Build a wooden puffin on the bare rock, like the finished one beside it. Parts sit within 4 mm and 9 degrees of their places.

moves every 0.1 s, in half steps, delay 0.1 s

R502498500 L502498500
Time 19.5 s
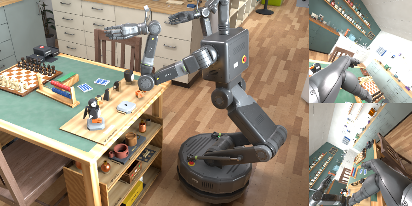C532 R538658772453501412413518546096t515488623i521606624m504606625r487607622l472604602e608727788 L445641665418522553556513582096t515512623i521394624m504394625r487393622l472396602e491711648

B499502502
B497508507
B494516515
B491524522
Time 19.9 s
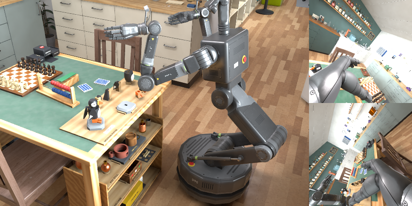C532 R537659771454500411413518545096t515488623i521606624m504606625r487607622l472604602e607727787 L445640662417522552555513582096t515512623i521394624m504394625r487393622l472396602e490711646

R499496490 B487531530
B484538536
B481545543
B478551548
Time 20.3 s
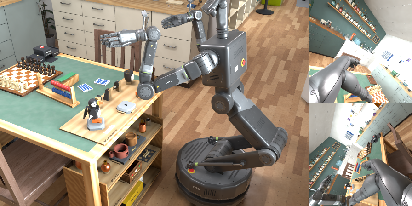C532 R525658748462501407409518537096t515488623i521606624m504606625r487607622l472604602e595727774 L443640632413522544547513587096t515512623i521394624m504394625r487393622l472396602e490711623

B476556553
B474559557
B472563560
B470565563
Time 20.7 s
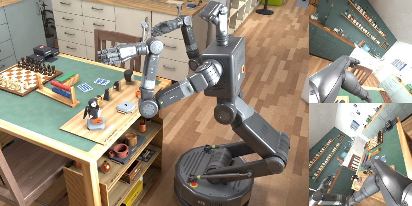C532 R509658709477501403404518522096t515488623i521606624m504606625r487607622l472604602e575727747 L446641581407522530533513594096t515512623i521394624m504394625r487393622l472396602e494711582

B470567564
B470567565
L504496502 B470568565
B470566564
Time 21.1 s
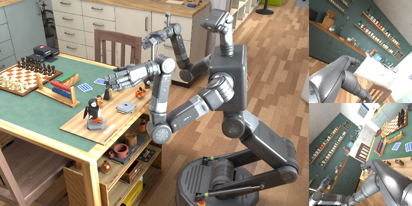C532 R498658659496501400402518504096t515488623i521606624m504606625r487607622l472604602e556727709 L461641522403522512515513598096t515512623i521394624m504394625r487393622l472396602e507711533

B472564561
B473561559
B475557555
B477552550
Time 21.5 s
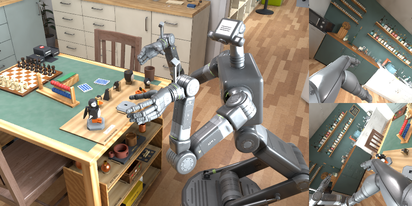C532 R497658611514501401403518487096t515488623i521606624m504606625r487607622l472604602e545727670 L484641469403522495498513599096t515512623i521394624m504394625r487393622l472396602e528710487

B480547545
B483540538
B486533532
B489526525
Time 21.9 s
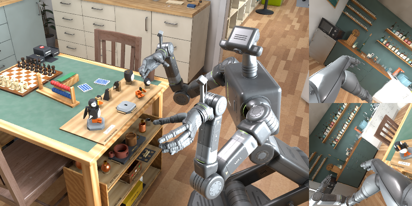C532 R501658578526501403405518475096t515488623i521606624m504606625r487607622l472604602e542727640 L507641435404522483485513598096t515512623i521394624m504394625r487393622l472396602e549710457

B493519518
B496511510
hold
hold
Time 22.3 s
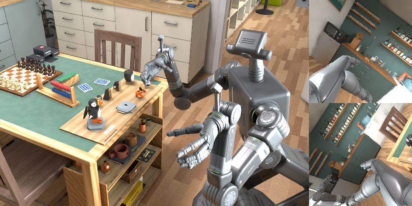C532 R504658566530501405406518470096t515488623i521606624m504606625r487607622l472604602e541727628 L516641424405522478481513597096t515512623i521394624m504394625r487393622l472396602e559710445

hold
hold
hold
hold
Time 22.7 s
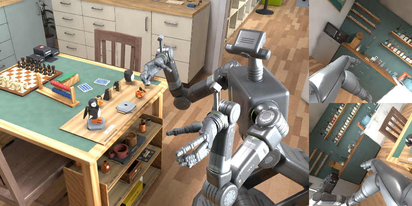C532 R504658567530501405406518471096t515488623i521606624m504606625r487607622l472604602e541727628 L515640425405522478481513597096t515512623i521394624m504394625r487393622l472396602e559711445

hold
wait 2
E489498
E468495
E437490
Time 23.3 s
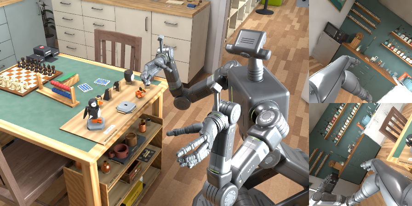C532 R504658566530501405406518470096t515488623i521606624m504606625r487607622l472604602e541727627 L515641424405522478481513597096t515512623i521394624m504394625r487393622l472396602e559711445

E405484
E376479
E354476
E341474
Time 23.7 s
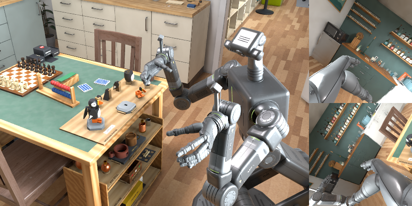C532 R504658566530501405406518470096t515488623i521606624m504606625r487607622l472604602e541727627 L515640424405522478481513597096t515512623i521394624m504394625r487393622l472396602e559711445

E335473
E341473
E355476
E378479
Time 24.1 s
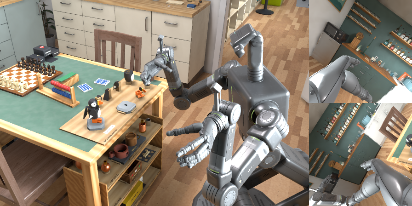C532 R504658566530501405406518470096t515488623i521606624m504606625r487607622l472604602e541727627 L515640424405522478481513597096t515512623i521394624m504394625r487393622l472396602e559711445

E407485
E442490
hold
hold
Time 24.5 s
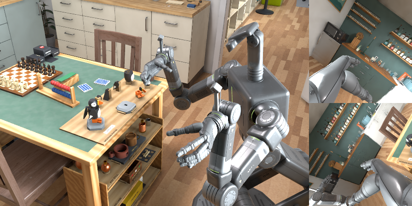C532 R504658566530501405406518470096t515488623i521606624m504606625r487607622l472604602e541727627 L515640424405522478481513597096t515512623i521394624m504394625r487393622l472396602e559711445

hold
hold
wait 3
Ri499500500m500496500
Ri497500500m500476497r500484501l500495502
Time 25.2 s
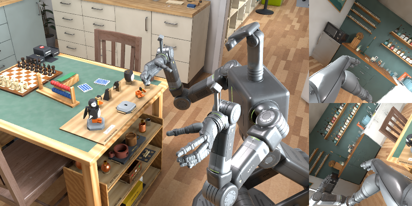C532 R504658566530501405406518470096t515488623i521606624m504606625r487607622l472604602e541727627 L515640424405522478481513597096t515512623i521394624m504394625r487393622l472396602e559711445

Ri496500500m501450480r500456492l502471507
Ri495500500m502446456r502439465l506443491
Rm502468457r503454448l507443463
Rm501489475l504469455
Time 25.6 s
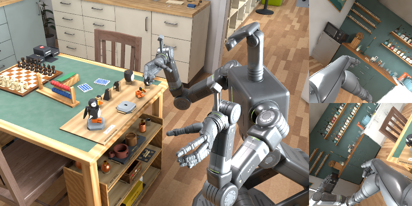C532 R504658566530501405406518470077t515488623i517605624m505555603r488559610l474570608e541727627 L515640424405522478481513597096t515512623i521394624m504394625r487393622l472396602e559711445

Rl500493469
Rm500499495l500500490
Rr500501496l501501495
R503494500498502501500t500503501i500491502r500501496
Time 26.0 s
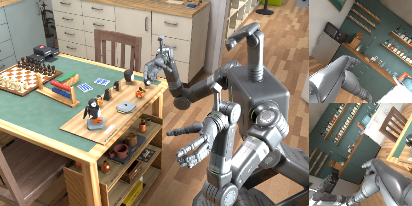C532 R504658566530501405406518470072t515488623i515605624m506544577r490539570l478538562e541727627 L515640424405522478481513597096t515512623i521394624m504394625r487393622l472396602e559711445

R505482494493508500500t500509502i500486502
R509468486486514498500t500511501i500484501
R513452473479522495500t500512500i500488500
R515438466474528495500t500510500i500489500
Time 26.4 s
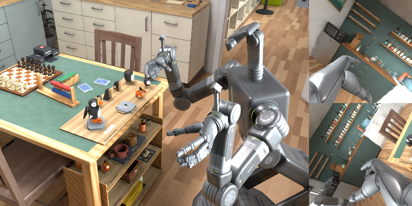C532 R504655565525496403405517475056t515496625i515591626m506544574r490540566l479539559e541728626 L515640424405522478481513597096t515512623i521394624m504394625r487393622l472396602e559711445

R516430468468532497500t500511500i500490500e486500444
R516428471463530497500t500512500i500496500e488498450
R513432478459526498500t500510500i500496500e492498469
R510436487454524499500t500503500i501493499e495498479
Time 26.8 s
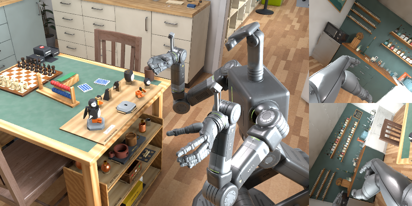C532 R506641558505475403402516491036t515510625i515579626m506544574r490540566l479539559e538727617 L515641424405522478481513597096t515512623i521394624m504394625r487393622l472396602e559711445

R508442497453518500500t501515498i502479496m500500497r500500497l500500498e501504477
R507446502452514503500t500502500i500501500m500499500r499500500l500499500e504508472
R503452508451510504500m500500501r500500501l500500501e510514470
R501460512452506506500m500500502e516520461
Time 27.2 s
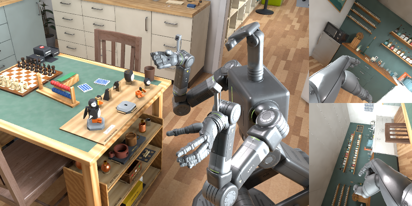C532 R507628557492445417401515499018t516522624i516566624m506544572r490540565l479539558e538727612 L515640424405522478481513597096t515512623i521394624m504394625r487393622l472396602e559711445

R497466517452502506500e524528442
R497472522452498508500e533532423
R495476526453494510500
R493482530453492510500
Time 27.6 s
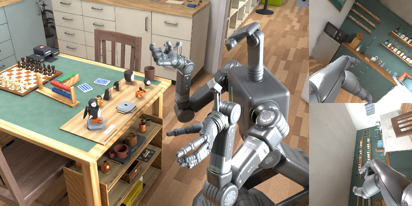C532 R507620560494420440401510497029t515517625i515577625m506544574r490540566l479539560e542732601 L515641424405522478481513597096t515512623i521394624m504394625r487393622l472396602e559711445

R493486535454490512500
R493492538454488514500
R491496539456486515500
R490500540456484515500
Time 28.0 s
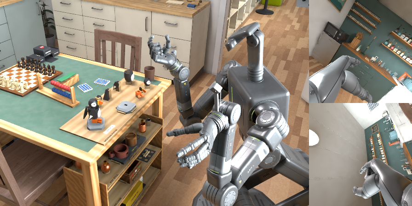C532 R505616568505405469401499488029t515517625i515577625m506544574r490540566l479539560e549737588 L515641424405522478481513597096t515512623i521394624m504394625r487393622l472396602e559711445

R489502543457480517500
R489506543459480518500
R491510544460480520500
R491512544460478520500e491500522
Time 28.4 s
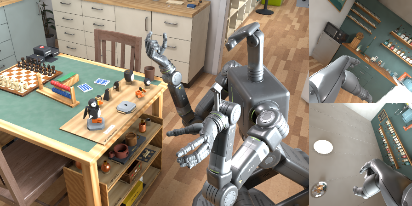C532 R503617577518402500404482478029t515517625i515577625m506544574r490540566l479539560e552738586 L515641424405522478481513597096t515512623i521394624m504394625r487393622l472396602e559711445

R491516544461476521500e483496540
R489518546462478523500e474492556
R490520547463478525500e470488567
R490522547463476525500e467482569
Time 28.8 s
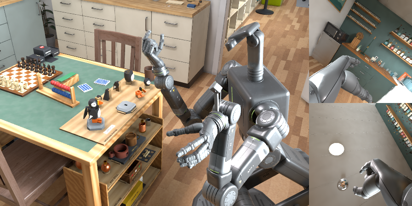C532 R501621587530409530412461471029t515517625i515577625m506544574r490540566l479539560e549737593 L515641424405522478481513597096t515512623i521394624m504394625r487393622l472396602e559711445

R492526546466476525500e469478565
R492528546466476528500e470474560
R490530547466476528500e471470551
R490532547467476529500e473468545
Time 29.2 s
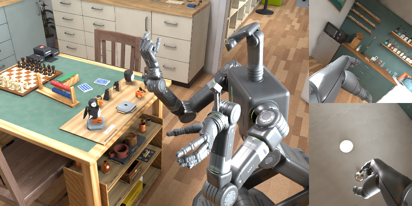C532 R499627597537426556427439469029t515517625i515577625m506544574r490540566l479539560e543733607 L515641424405522478481513597096t515512623i521394624m504394625r487393622l472396602e559711445

R492536546469476528500e477470539
R492538546468476531500e481476521
R492538546468478531500
R493538545469478533500
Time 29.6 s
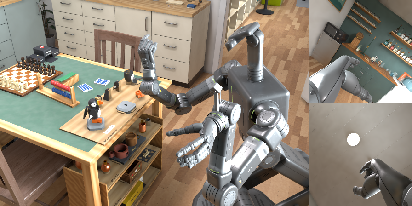C532 R496636607538449577446420474029t515517625i515577625m506544574r490540566l479539560e538727615 L515641424405522478481513597096t515512623i521394624m504394625r487393622l472396602e559711445

R493542545471478534500
R493544545471478534500e491488502
R493546545471480534500e488484511
R495546544472482536500
